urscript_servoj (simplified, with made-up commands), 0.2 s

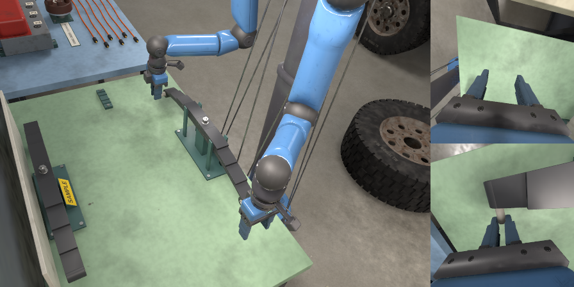R joints 11 -17 111 -6 -93 -11, 321 -286 913, -1 -10 -99, 1 99 -10, 16. L joints 36 -3 112 0 -109 -126, 350 411 992, 0 1 -100, 100 0 0, 58. Torso joints 845. Base. Camera 747 730 1775, -41 -57 -71, -86 50 10
right: servoj([0.1925, -0.3007, 1.9352, -0.1031, -1.6213, -0.1896])
right: rq_move(211)
left: servoj([0.6215, -0.0439, 1.9539, -0.0077, -1.9094, -2.1932])
left: rq_move(98)
set_torso([0.845])
set_base([0.000, 0.000, 0.0000])

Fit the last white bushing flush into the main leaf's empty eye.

right: servoj([0.1972, -0.3160, 1.9457, -0.1029, -1.6164, -0.1938])
right: rq_move(228)
set_base([0.000, 0.000, -0.0001])
